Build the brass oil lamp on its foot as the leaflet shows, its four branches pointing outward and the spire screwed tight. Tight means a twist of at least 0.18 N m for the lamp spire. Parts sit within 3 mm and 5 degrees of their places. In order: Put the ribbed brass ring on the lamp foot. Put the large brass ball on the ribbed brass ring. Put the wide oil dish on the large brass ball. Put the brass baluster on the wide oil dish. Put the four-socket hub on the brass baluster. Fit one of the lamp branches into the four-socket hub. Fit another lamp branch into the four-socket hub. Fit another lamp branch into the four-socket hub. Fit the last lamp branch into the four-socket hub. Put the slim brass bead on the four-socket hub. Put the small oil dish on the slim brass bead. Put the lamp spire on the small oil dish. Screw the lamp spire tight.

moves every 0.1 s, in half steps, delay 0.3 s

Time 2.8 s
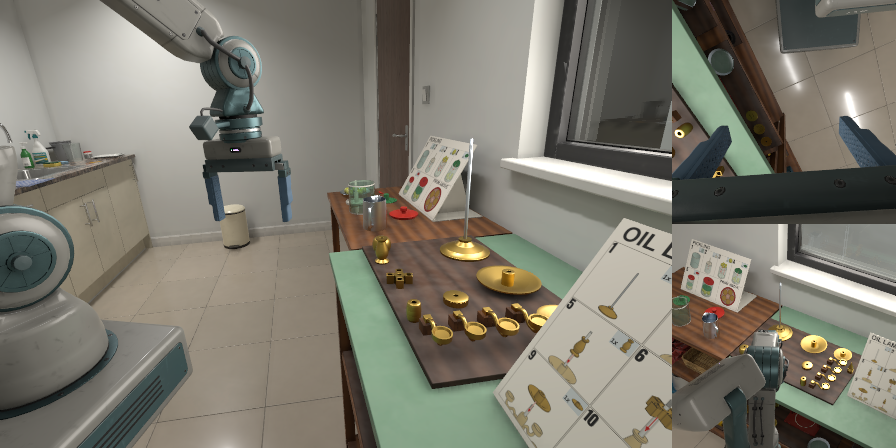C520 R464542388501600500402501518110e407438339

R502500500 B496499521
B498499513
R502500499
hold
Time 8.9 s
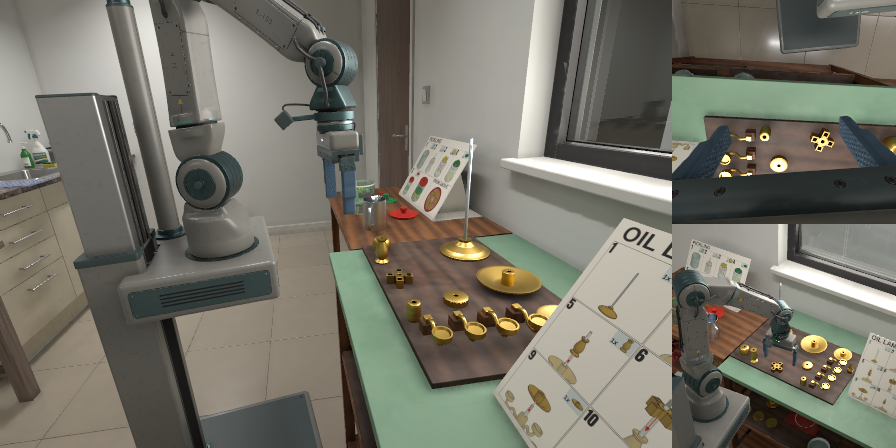C520 R502542401501600500475500597110e433438433

B504499481
B503499488
hold
hold
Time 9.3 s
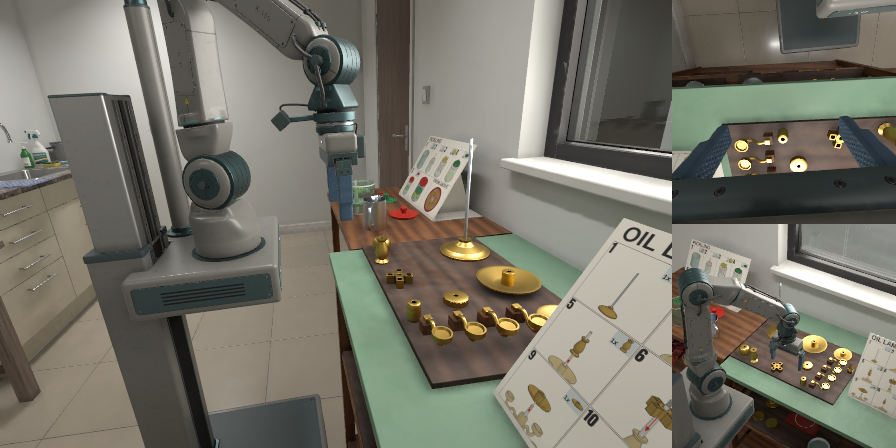C520 R502542394500600500485500599110e436438432

hold
B500500500
R500492500e500492500
R500476500e500476500
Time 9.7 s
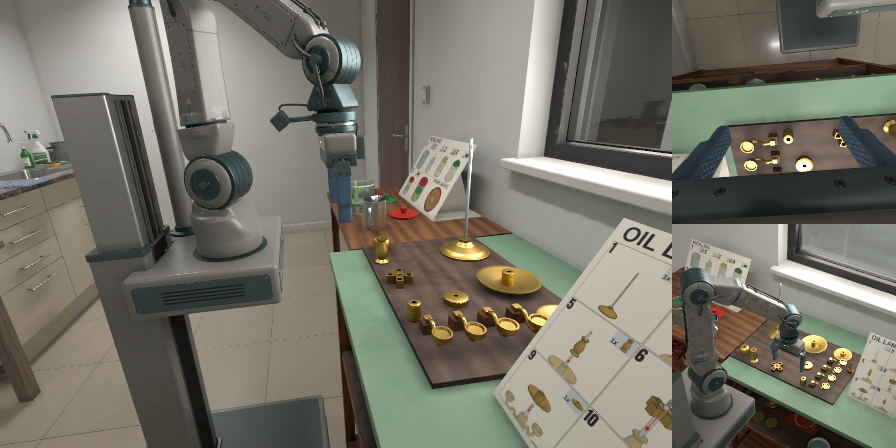C520 R502542392501600500487500599110e437438432

R500458500e498462500
R500446500e496456501
R500448500e496456501
R500452500e498456500
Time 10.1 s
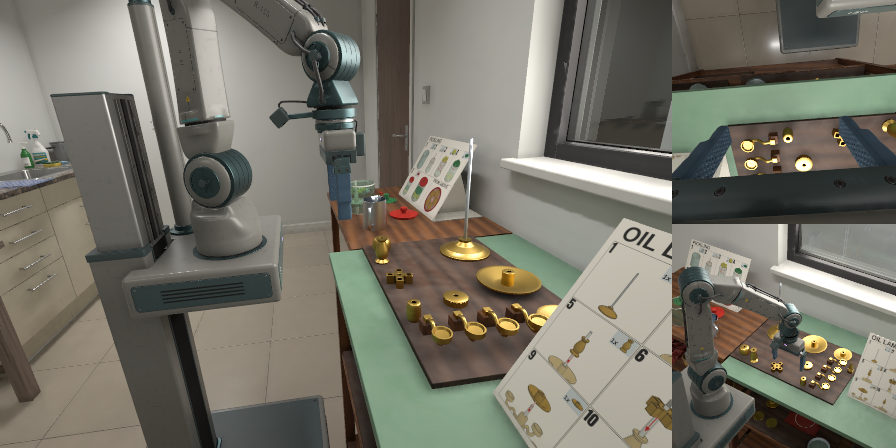C520 R501540392500600500487500599110e437436432

R500458500e500456500
R500464500e506456500
R500480500e509468498
hold
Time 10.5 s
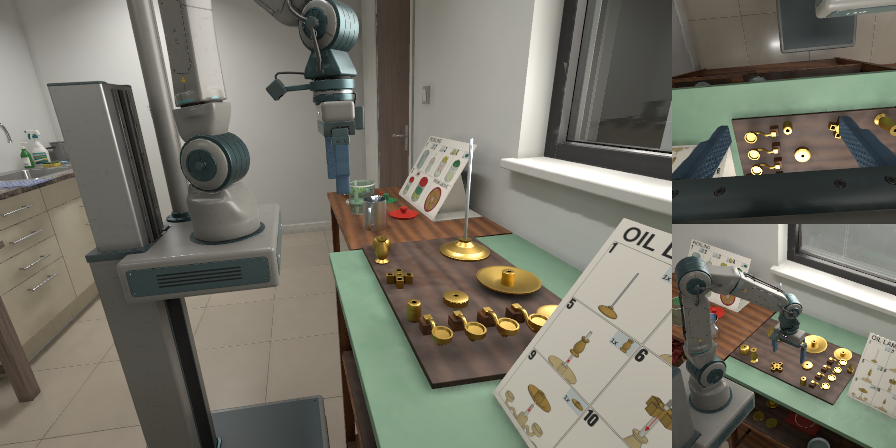C520 R501529393501600500487500599110e436427432

R500502500
hold
hold
R519518505
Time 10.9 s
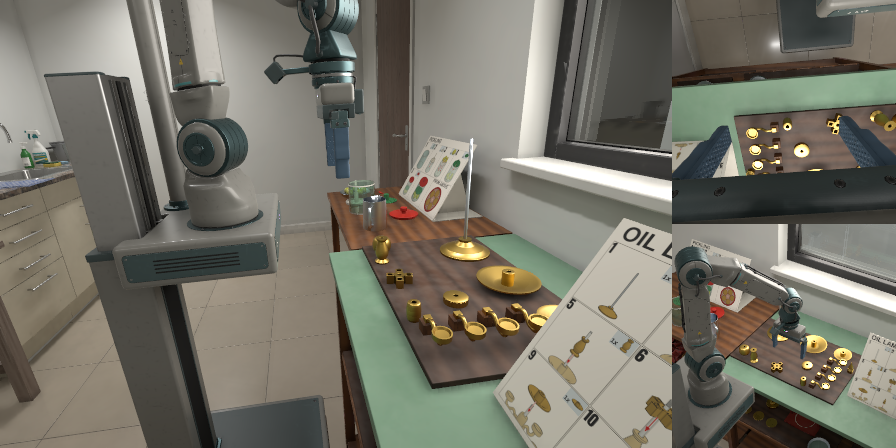C520 R502524392501600500487500599110e437420432

R541542510500502502496
R562568518500506510500
R573582520498510518493
R579592524498516526500
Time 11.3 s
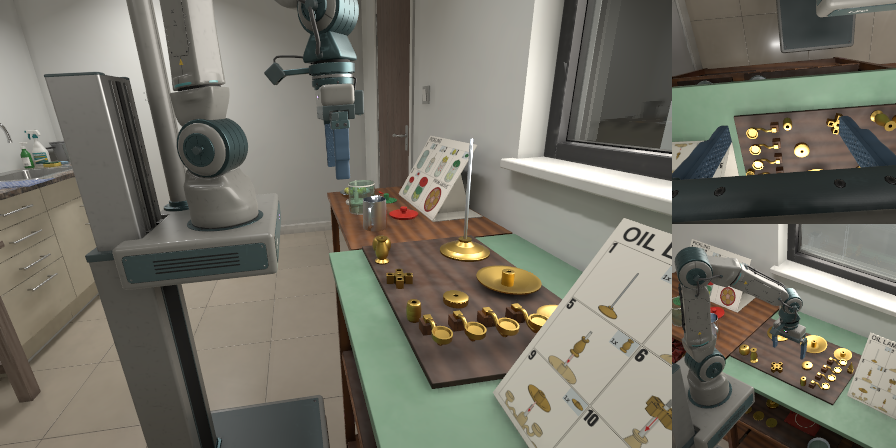C520 R502526393501600500487501599110e439421432

R580596526498520532492
R578596528499524539500
R578592528501526544491
R579590530503528544500
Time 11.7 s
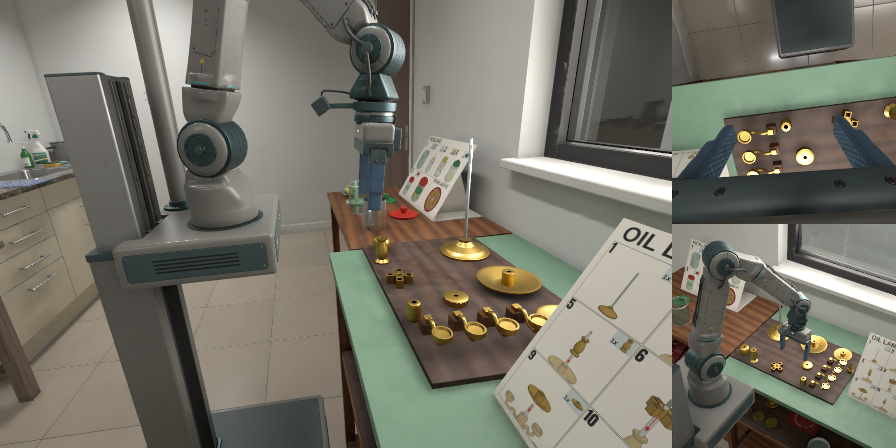C520 R514539396492600499492500600099e465425429

R581590531505528545492
R580588533506526543500
R583588531509524539496
R579586530509520531500
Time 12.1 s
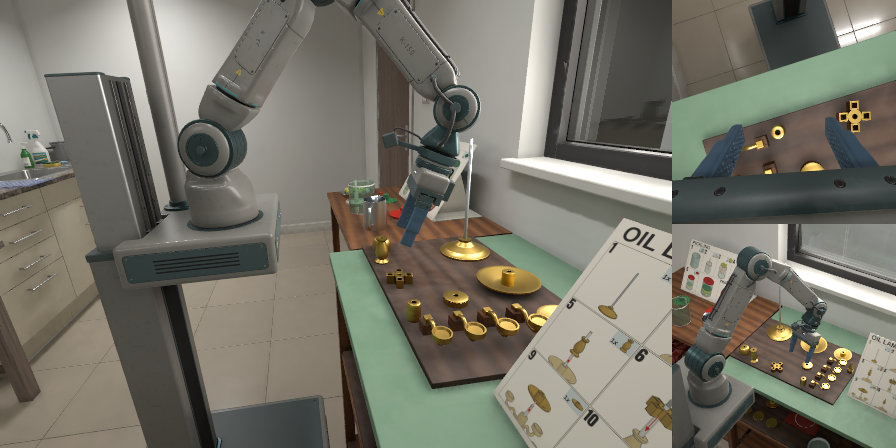C520 R533560402460592505512500599082e500445428

R572584524508516525500
R551570519507510514500
R531554510504506507500
R512526503
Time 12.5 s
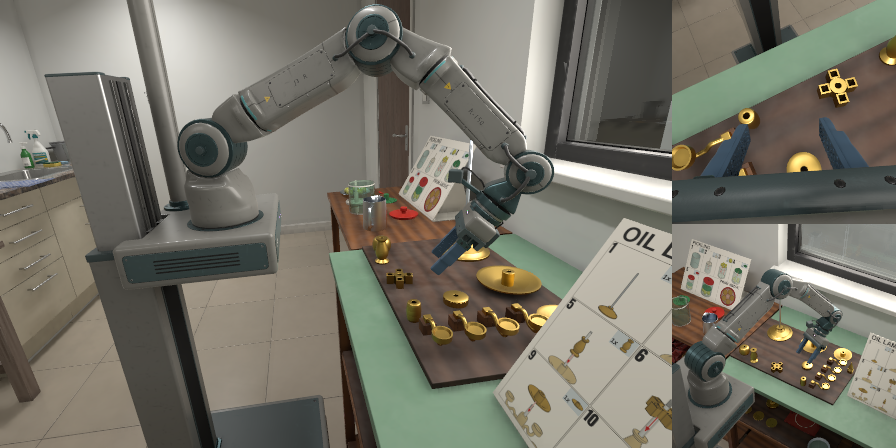C520 R550578408438577518529500596070e523478425

R504510501
hold
hold
R503516497
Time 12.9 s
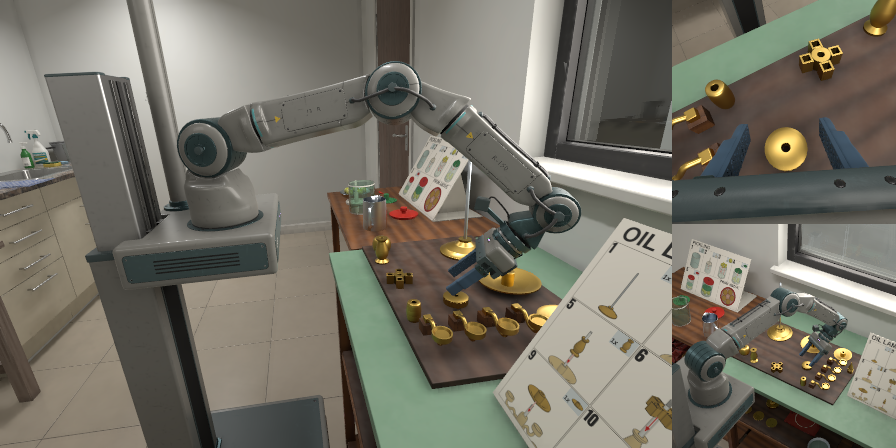C520 R557590411434571524534500594070e529497422

R508532494
R507540496
R505536497
R500526500
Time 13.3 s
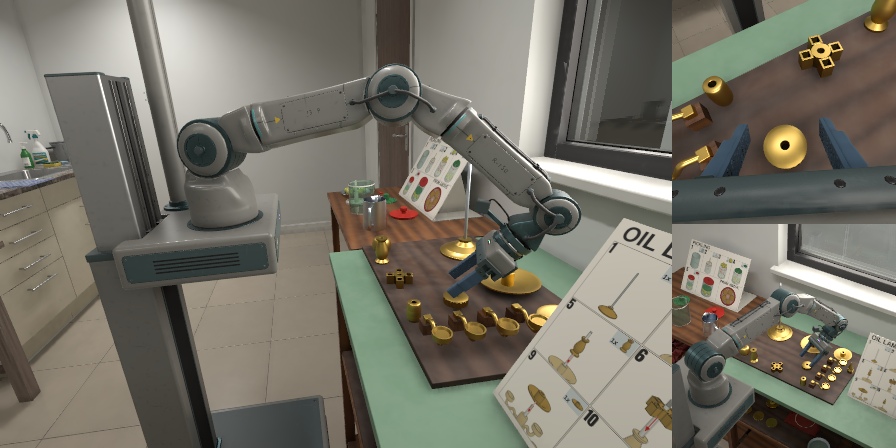C520 R558592411434571524534499594070e529497421

R500518500
hold
hold
hold
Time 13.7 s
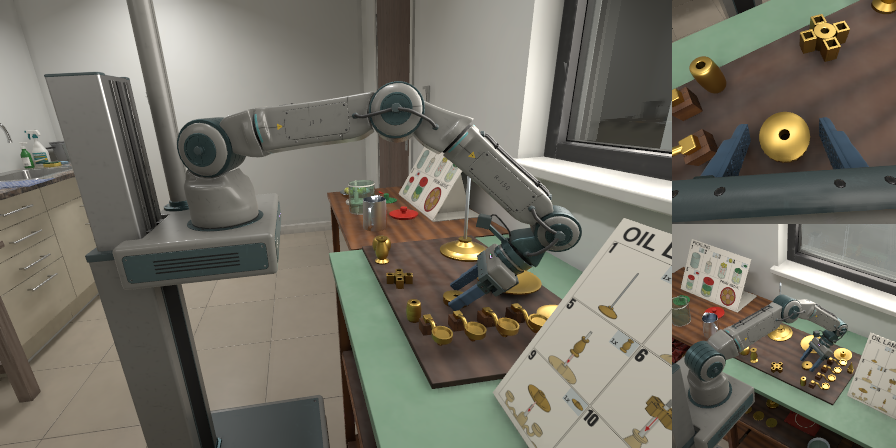C520 R558598410434571524534499594070e530505420

R498500500498500500460
R498500500498500500460
R500500500500500500460
R500500500500500500490
R500500500500500500490
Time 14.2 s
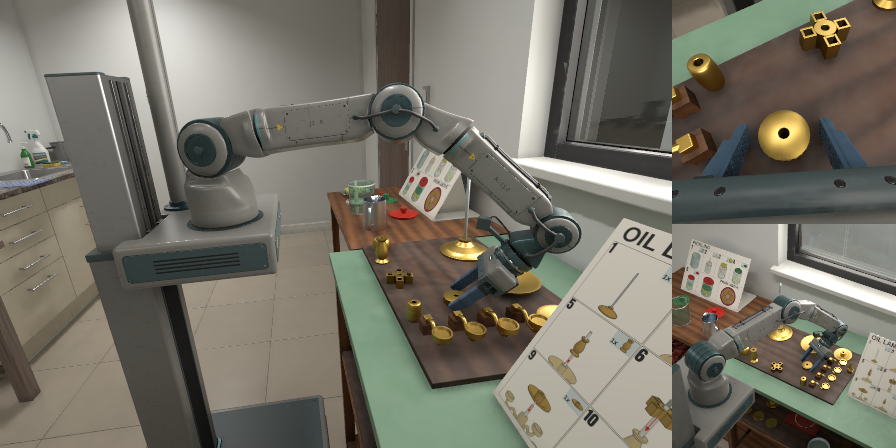C520 R558599410434571524534500594062e530505420

R500500500500500500490
hold
hold
hold
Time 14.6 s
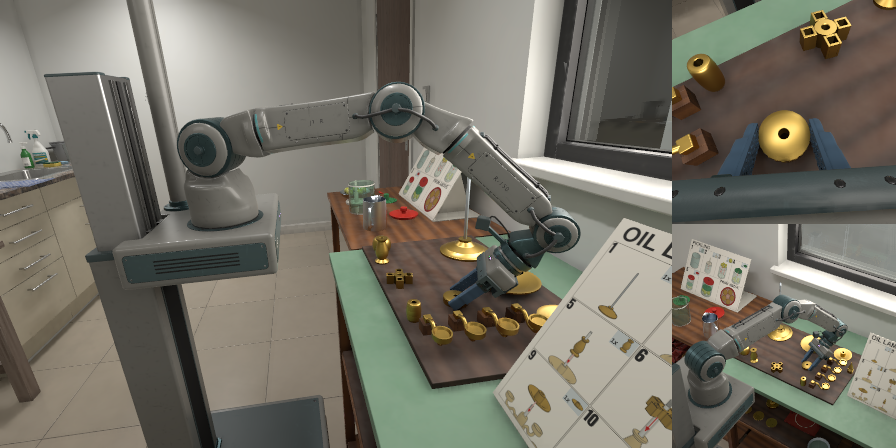C520 R558599410434572524534500594049e530505420

hold
R503480503
R506458510500502500500
R517432529500510500500
R527416550500518500500
R537404565500528500500
R541398574500536500500
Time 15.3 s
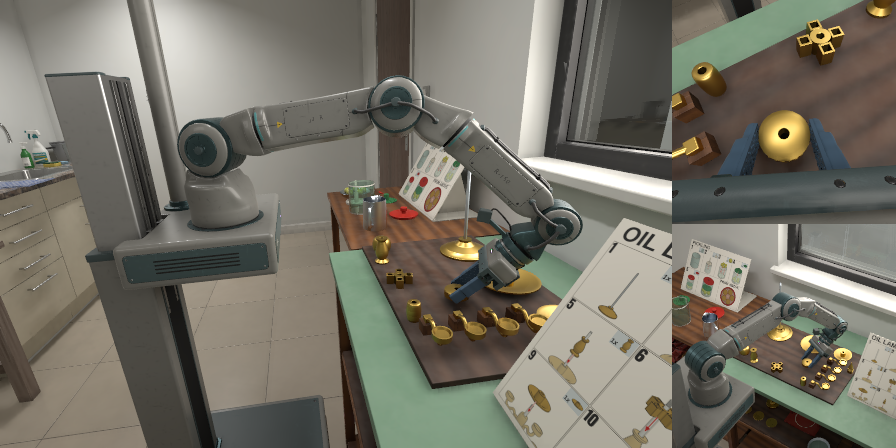C520 R559594411435572524535500594049e530502421

R543394577502542500500
R543394577502544500500
R541394574502546500500
R541392574500548500500
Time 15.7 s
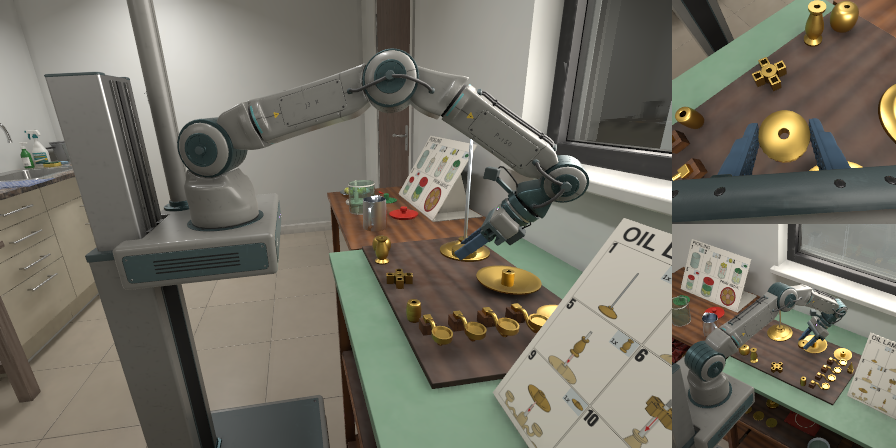C520 R567574425441572537554500584049e528491424

R544392573500546500500
R546392571502544500500
R551396568502538500500
R554396565500532500500
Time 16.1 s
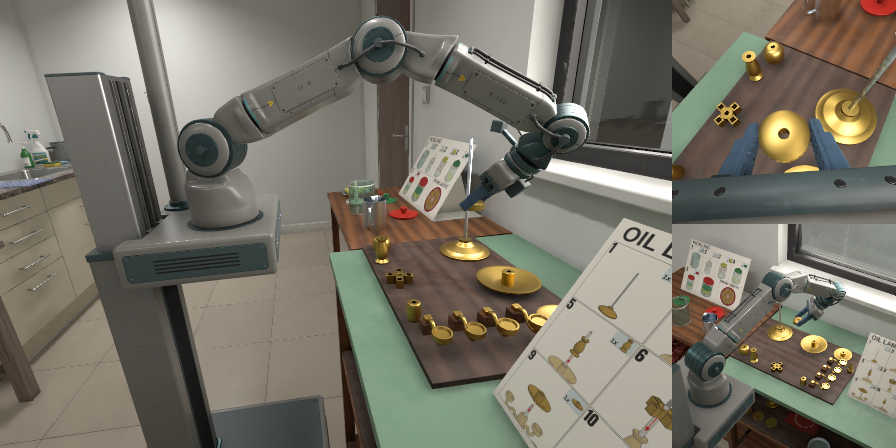C520 R576553440457572555578499563049e524478426

R548398564500522500500
R538406561502512500500
R522424551502506499500
R509448539
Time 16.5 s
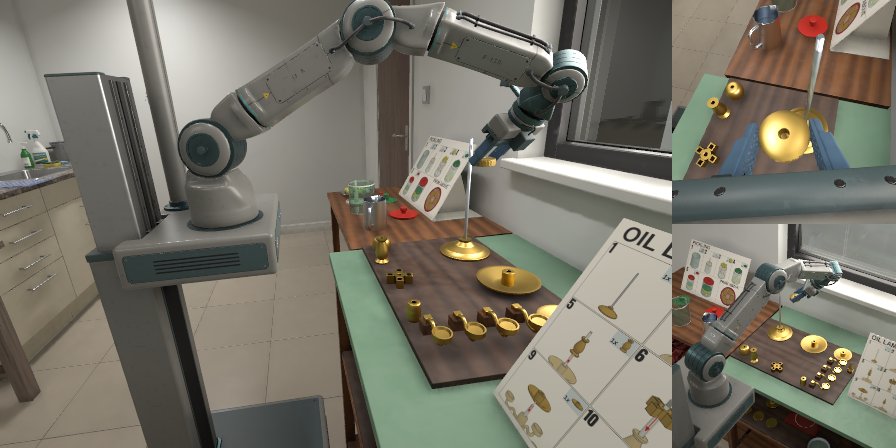C520 R585534452470571563590499543049e519468430

R501472521
R499490506
hold
hold
